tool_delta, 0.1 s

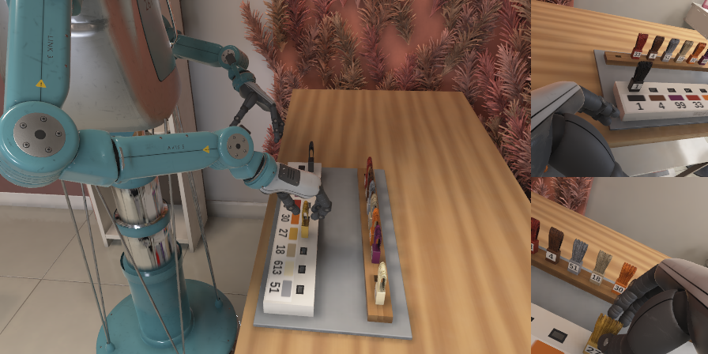R 58 519 701, 14 94 32, 98 -9 -19, 20, tips 15 30 124, 21 65 126, 4 66 125. L -44 522 1053, -24 60 -76, -96 -27 8, 96, tips 15 12 123, 21 -106 124, 4 -106 125. Base. Camera 620, -2 53 85, 100 3 0

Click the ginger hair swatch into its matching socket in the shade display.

R507510468500500500508t500495500i500503500m500503500 L500500500 B500500500
